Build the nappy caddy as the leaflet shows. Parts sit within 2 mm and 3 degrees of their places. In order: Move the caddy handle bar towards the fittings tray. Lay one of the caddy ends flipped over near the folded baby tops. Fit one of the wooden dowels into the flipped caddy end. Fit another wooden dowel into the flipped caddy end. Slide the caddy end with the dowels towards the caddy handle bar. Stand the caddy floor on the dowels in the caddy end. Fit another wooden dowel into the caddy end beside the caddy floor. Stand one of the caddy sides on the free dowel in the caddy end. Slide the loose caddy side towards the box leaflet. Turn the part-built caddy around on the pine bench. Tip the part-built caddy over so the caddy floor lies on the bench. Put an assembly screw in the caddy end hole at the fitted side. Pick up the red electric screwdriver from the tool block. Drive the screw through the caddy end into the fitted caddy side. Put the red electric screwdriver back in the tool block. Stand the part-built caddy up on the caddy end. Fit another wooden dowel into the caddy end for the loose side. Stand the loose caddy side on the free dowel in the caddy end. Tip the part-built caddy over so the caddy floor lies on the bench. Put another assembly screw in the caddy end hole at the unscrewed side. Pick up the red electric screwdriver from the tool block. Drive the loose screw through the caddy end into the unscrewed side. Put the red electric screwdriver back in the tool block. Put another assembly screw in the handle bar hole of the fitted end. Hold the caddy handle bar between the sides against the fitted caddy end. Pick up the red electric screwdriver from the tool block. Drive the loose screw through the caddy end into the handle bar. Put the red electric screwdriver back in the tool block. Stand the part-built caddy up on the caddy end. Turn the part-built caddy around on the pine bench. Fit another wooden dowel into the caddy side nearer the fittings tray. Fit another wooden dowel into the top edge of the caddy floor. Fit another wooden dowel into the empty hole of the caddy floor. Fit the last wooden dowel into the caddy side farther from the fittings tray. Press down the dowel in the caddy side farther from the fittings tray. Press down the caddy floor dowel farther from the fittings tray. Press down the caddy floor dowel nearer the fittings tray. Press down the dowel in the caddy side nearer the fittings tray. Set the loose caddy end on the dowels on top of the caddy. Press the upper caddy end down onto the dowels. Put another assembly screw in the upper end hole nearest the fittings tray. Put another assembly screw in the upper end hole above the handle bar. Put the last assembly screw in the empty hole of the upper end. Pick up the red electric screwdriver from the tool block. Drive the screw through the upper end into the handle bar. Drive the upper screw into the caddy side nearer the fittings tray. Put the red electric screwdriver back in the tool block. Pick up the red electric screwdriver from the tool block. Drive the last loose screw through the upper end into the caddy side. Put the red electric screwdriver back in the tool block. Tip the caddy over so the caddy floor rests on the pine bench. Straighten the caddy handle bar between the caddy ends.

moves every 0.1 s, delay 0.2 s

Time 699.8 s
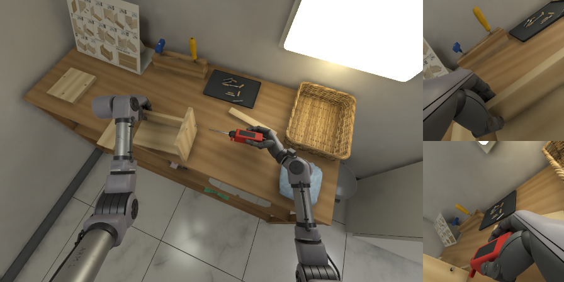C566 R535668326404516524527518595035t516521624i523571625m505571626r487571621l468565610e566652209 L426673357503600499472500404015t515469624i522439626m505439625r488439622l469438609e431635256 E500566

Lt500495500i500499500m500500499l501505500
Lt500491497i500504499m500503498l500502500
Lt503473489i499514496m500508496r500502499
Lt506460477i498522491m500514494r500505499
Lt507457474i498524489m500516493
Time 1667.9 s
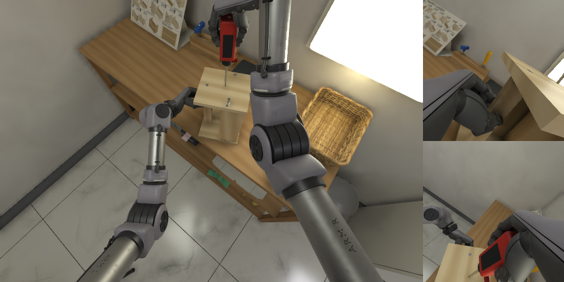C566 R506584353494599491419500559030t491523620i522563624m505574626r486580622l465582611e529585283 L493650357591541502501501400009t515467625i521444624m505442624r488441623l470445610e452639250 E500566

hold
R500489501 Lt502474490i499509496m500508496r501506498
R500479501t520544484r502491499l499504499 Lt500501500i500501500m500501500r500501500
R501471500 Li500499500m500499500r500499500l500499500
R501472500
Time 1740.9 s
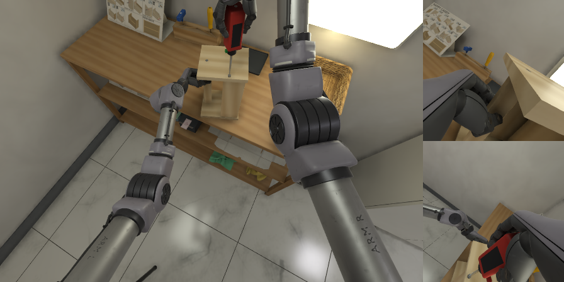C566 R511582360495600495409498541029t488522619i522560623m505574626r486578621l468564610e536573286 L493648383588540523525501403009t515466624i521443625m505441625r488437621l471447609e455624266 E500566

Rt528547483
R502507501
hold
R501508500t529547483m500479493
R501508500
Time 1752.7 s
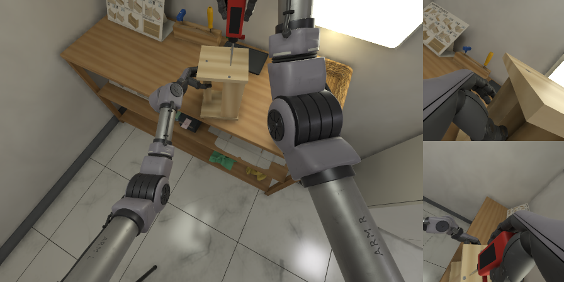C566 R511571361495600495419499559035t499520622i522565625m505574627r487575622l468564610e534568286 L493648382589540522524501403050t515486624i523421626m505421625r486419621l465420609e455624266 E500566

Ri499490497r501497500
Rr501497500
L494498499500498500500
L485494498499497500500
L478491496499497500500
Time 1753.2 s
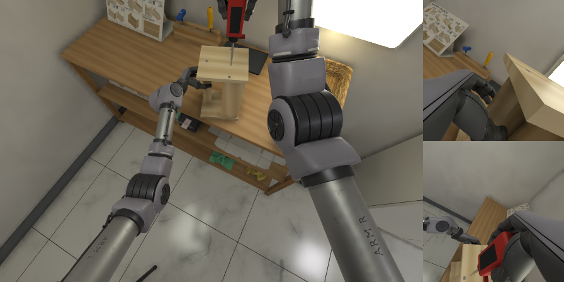C566 R511571361495600495419499559034t497520622i522565625m505574627r487576622l468564610e534568286 L493648382589540522524501403050t515486624i523421626m505421625r486420622l465420609e455625266 E500566

L475488495499498500500
L477489495
L483492496500499500500
L490495497
L496497499
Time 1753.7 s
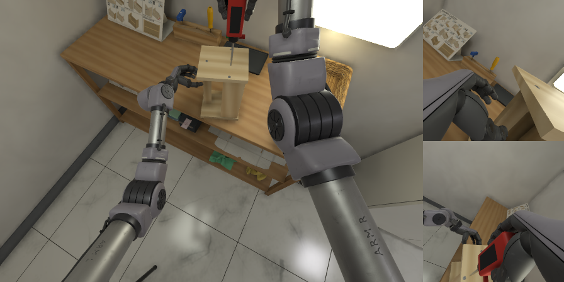C566 R511571361495600495419499559034t497520622i522565625m505574627r487576622l468564610e534568286 L482643380588541525528499404050t515486624i523421626m505421625r486420622l465420609e450629262 E500566

hold
hold
L497498500
L483492500
L468484501
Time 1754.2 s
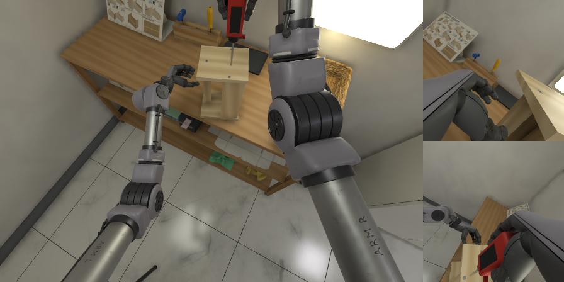C566 R511571361495600495419499559034t497520622i522565625m505574627r487576622l468564610e534568286 L480642380587541526529500404050t515486624i523421626m505421625r486420622l465420609e449630262 E500566

L456472501
L456461501
L478451501
L505446501
L531453500
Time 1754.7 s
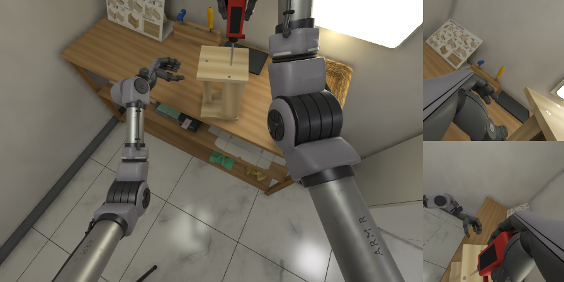C566 R511571361495600495419499559034t497520622i522565625m505574627r487576622l468564610e534568286 L463629380587541526529500404050t515486624i523421626m505421625r486420622l465420609e438628265 E500566

L541465500
L538479500
L528487500
L515494500
hold
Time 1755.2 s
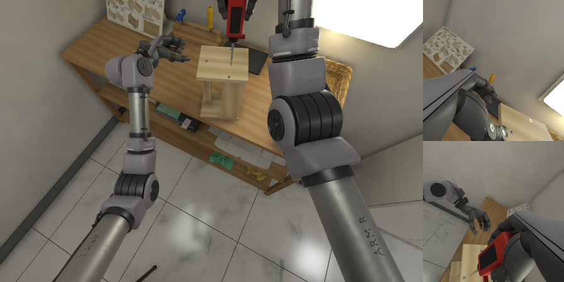C566 R511571361495600495419499559034t497520622i522565625m505574627r487576622l468564610e534568286 L478611380587541526529500404050t515486624i523421626m505421625r486420622l465420609e451623268 E500566

hold
hold
R501497500 L500498500
R501491500e500491500 L500492500e500492500
R500482500e500482500 L500483500e500483500
R500473501e500474500 L500475501e500476501
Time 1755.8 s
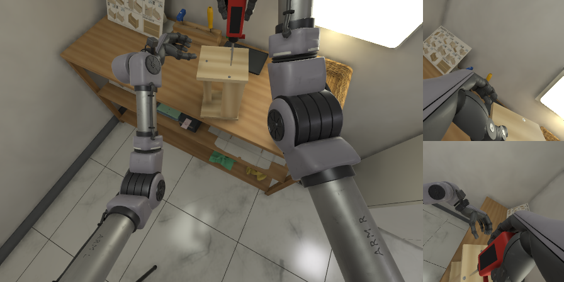C566 R511571361495600495419499559034t497520622i522565625m505574627r487576622l468564610e534567286 L480610380587541526529500404050t515486624i523421626m505421625r486420622l465420609e452622268 E500566

R500471501e501471500 L500472501e500476502
R500475500e501475500 L500475500e500477501
R500476500e500477500 L500477500e500477500
R500476500e500477500 L500478500e500477500
R500477500e500477500 L500478500e500477500
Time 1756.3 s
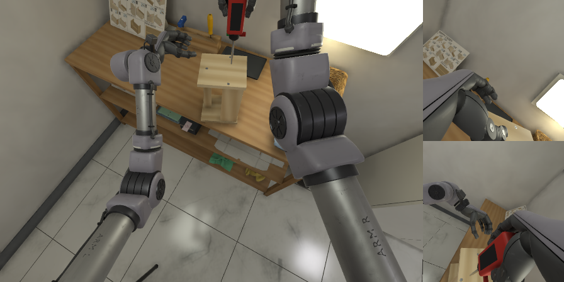C566 R511569361495600494419499559034t497520622i522565625m505574627r487576622l468564610e534566286 L480608380587541526529500404050t515486624i523421626m505421625r486420622l465420609e452621268 E500566

R500484501e500485500 L500485501e500481498
hold
hold
hold
L500498500
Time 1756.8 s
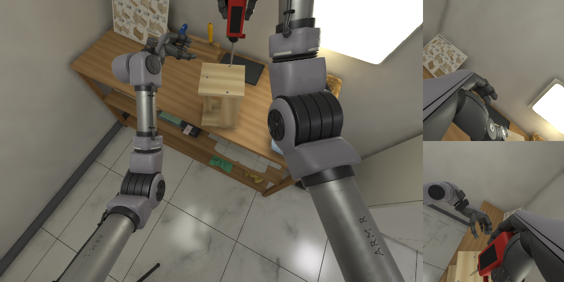C566 R511571361495600495419499559034t497520622i522565625m505574627r487576622l468564610e534569286 L480610380587541526529500404050t515486624i523421626m505421625r486420622l465420609e452623268 E500566

hold
B501500501
B505497506
B513493515
B521489526
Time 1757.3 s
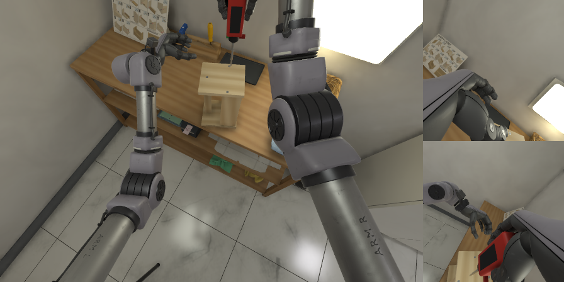C566 R511571361495600495419499559034t497520622i522565625m505574627r487576622l468564610e534568286 L480610380587541526529500404050t515486624i523421626m505421625r486420622l465420609e452623268 E500566

B530486536
B538482546
B546479555
B552476562
B556475566
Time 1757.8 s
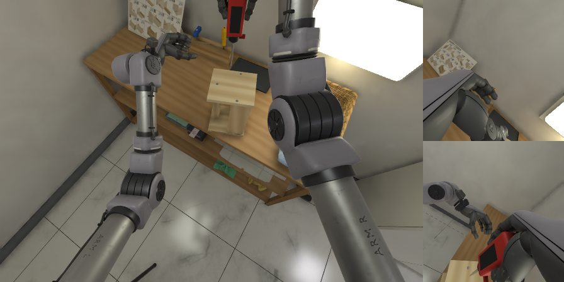C566 R511571361495600494419499559034t497520622i522565625m505574627r487576622l468564610e534568289 L480610380587541526529500404050t515486624i523421626m505421625r486420622l465420609e452623270 E500566

B561473573
B564472577
B567471580
B569470582
B569470581
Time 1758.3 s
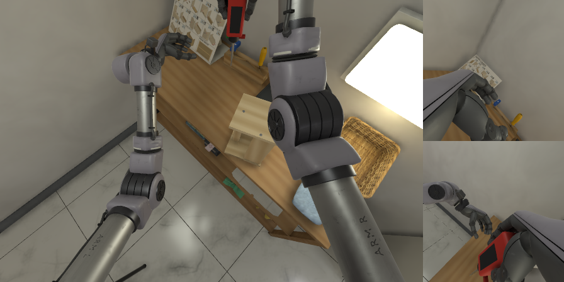C566 R511571361495600494419499559034t496520622i522565625m505574627r487576622l468564610e533568290 L480610380587541526529500404050t515486624i523421626m505421625r486420622l465420609e451623270 E500566

B568470581
B566471578
B561473573
B557475568
B550478561
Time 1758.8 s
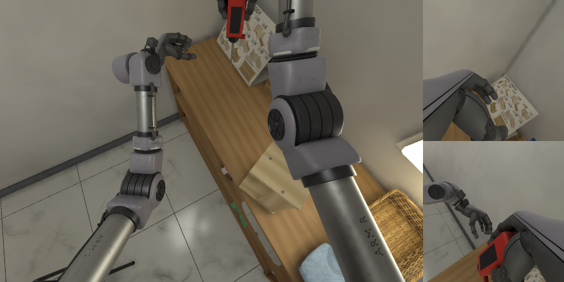C566 R511571361495600494419500559034t496520622i522565625m505574627r487576622l468564610e533568290 L480610380588541526529500404050t515486624i523421626m505421625r486420622l465420609e451623270 E500566

B544480554
B537482545
B530485536
B522489527
B514493517
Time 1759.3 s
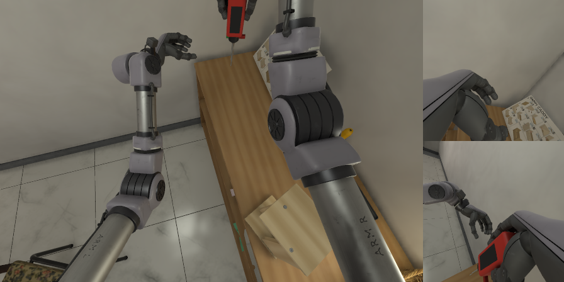C566 R511571361495600494419499559034t496520622i522565625m505574627r487576622l468564610e534568287 L480610380588541526529500404050t515486624i523421626m505421625r486420622l465420609e452623269 E500566

hold
hold
hold
hold
hold
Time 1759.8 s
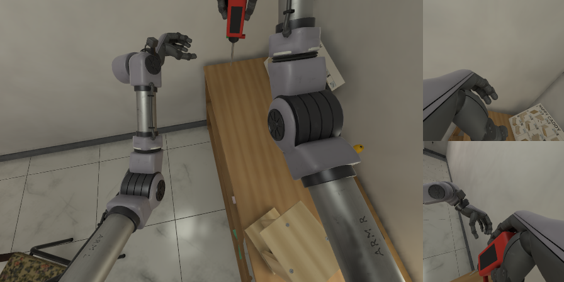C566 R511571361495600494419499559034t496520622i522565625m505574627r487576622l468564610e534568286 L480610380587541526529500404050t515486624i523421626m505421625r486420622l465420609e452623268 E500566

hold
R502500501500501500500
R515502503498508500500 L497498498501500502500
R530505506496516499500 L493497494502499505500
R543509508494523499500 L489495491504499508500
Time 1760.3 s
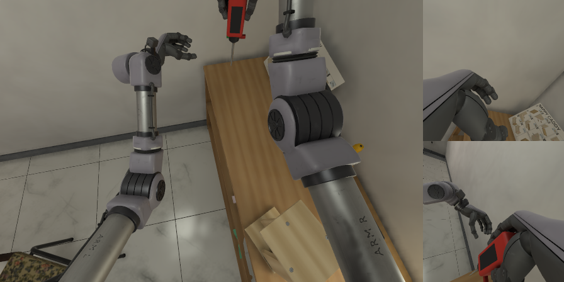C566 R513571361495600494421500562034t496520622i522565625m505574627r487576622l468564610e535569286 L480610380587542526529500404050t515486624i523421626m505421625r486420622l465420609e452623268 E500566

R550512508493527499500 L486494488505499510500
R554515507493530499500t509524496r501496499 L483493486505499512500
R553516505493531499500 L481492484506498513500
R549517503493530500500 L481491484506498513500
R549518502493530500500 L480491483506498514500
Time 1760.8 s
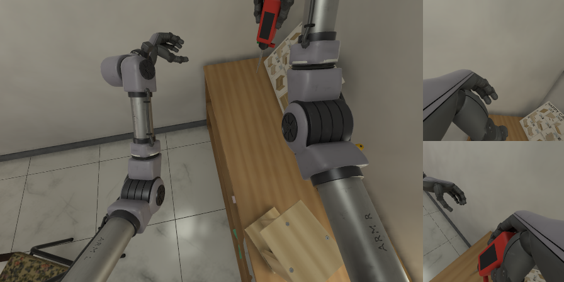C566 R537578364491598485458510590034t497520622i522565625m505574627r487576622l468564610e545576287 L472607374578554533530514406050t515486624i523421626m505421625r486420622l465420609e451627265 E500566

R549519501494530499500 L480491483507499514500
R548520499494529499500 L480492484507499514500
R548522497495530499500 L479492483507499514500
R545522496495530499500 L480492483506498514500
R545523495495530499500 L480492483506498514500
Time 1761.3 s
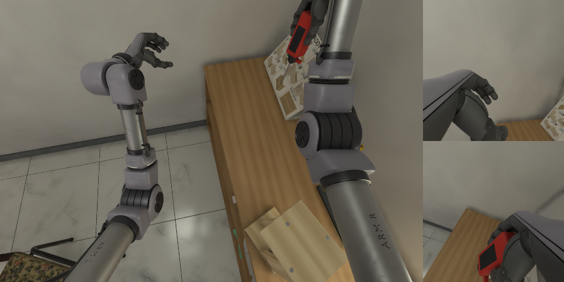C566 R562588363481596482510520597034t497520622i522565625m505574627r487576622l468564610e554585285 L460603365562566542527533409050t515486624i523421626m505421625r486420622l465420609e449631261 E500566

R545524494496531499500 L480491483506498514500
R543525492496530498500 L481492484506499513500
R543526490496530498500 L480492484507499514500
R543526489497530497500 L480493483507498514500
R543527488498530496500 L481492483506498514500
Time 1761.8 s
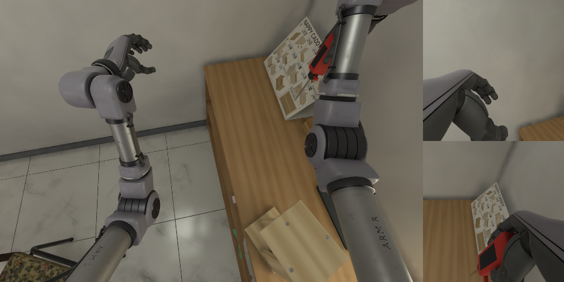C566 R584602359473595487559527576034t497520622i522565625m505574627r487576622l468564610e563594282 L449599357543574552519549415050t515486624i523421626m505421625r486420622l465420609e446635257 E500566

R543529486498530495500 L480492483506498514500
R542530484498530495500 L479492484507499514500
R541530483499530494500 L480493483507499514500
R541530481499530493500 L481493483506498514500
R542531479500530491500 L481493484506498513500
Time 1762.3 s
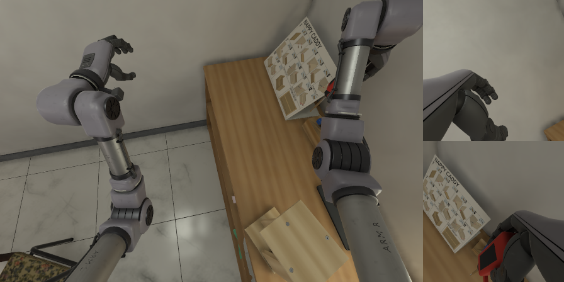C566 R606617352476597498591523535034t497520622i522565625m505574627r487576622l468564610e570603277 L438595349523575563508563423050t515486624i523421626m505421625r486420622l465420609e440639252 E500566

R541531478500529490500 L482494485506498512500
R539532475501528489500 L483494486505499511500
R539533473501528488500 L485495487505499511500
R532534477501522489500 L488496490504499509500
R524536483501516491500t507524495m501487496r501497500 L490497492503499507500
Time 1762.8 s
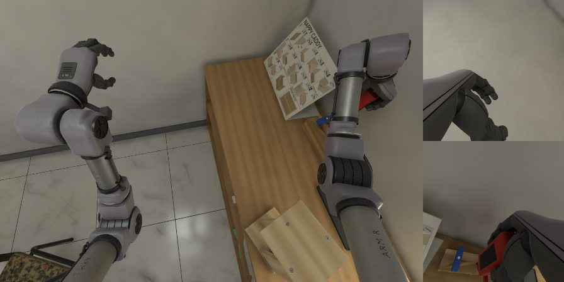C566 R627634339495600507599506484034t497520622i522565625m505574627r487576622l468564610e577613269 L428592342505570571496571430050t515486624i523421626m505421625r486420622l465420609e431642246 E500566

R513534490500509495500 L492496494503499506500
R504526496 L494498495502499504500
R501514500 L497498497
R500504501500500500500 L499499499500500501500
hold
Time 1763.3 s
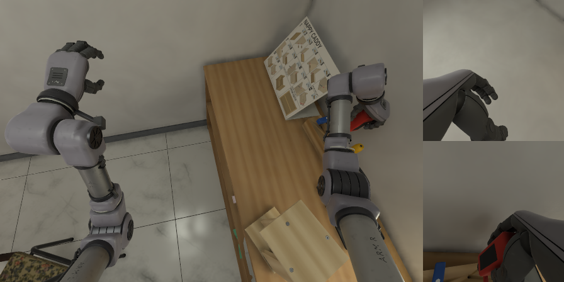C566 R634649334504600507595498469034t496520622i522565625m505574627r487576622l468564610e578619265 L424590338498567574490573433050t515486624i523421626m505421625r486420622l465420609e427643243 E500566

hold
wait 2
R500498500
hold
hold
R501499499
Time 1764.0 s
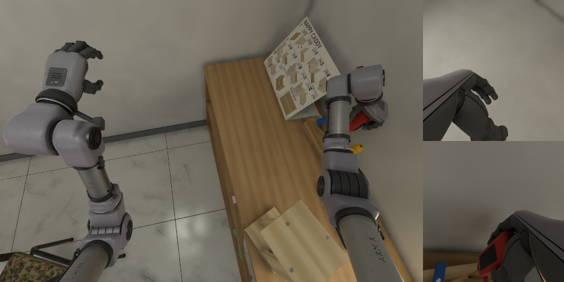C566 R634649335504600507595498469034t496520622i522565625m505574627r487576622l468564610e578619265 L424590338497568574490573433050t515486624i523421626m505421625r486420622l465420609e426643243 E500566

hold
hold
R500500500
R500502500499500500500
R500504500
R500505500
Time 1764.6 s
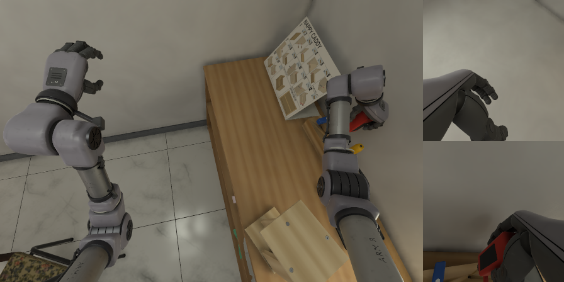C566 R634649334504600507595498469034t496520622i522565625m505574627r487576622l468564610e578619264 L424590338497568574490573433050t515486624i523421626m505421625r486420622l465420609e426643243 E500566

R500505500
R500504500
R500502500
R501503500
R501504500
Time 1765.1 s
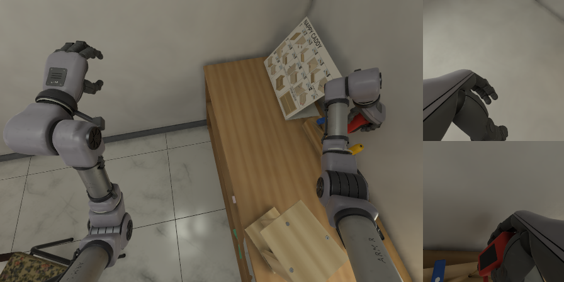C566 R634652334504600507595498469034t496520622i522565625m505574627r487576622l468564610e577620264 L424590338497568574490573433050t515486624i523421626m505421625r486420622l465420609e426643243 E500566

R500505500
R500505500m501486496r501496499
hold
hold
R500499500500500499500
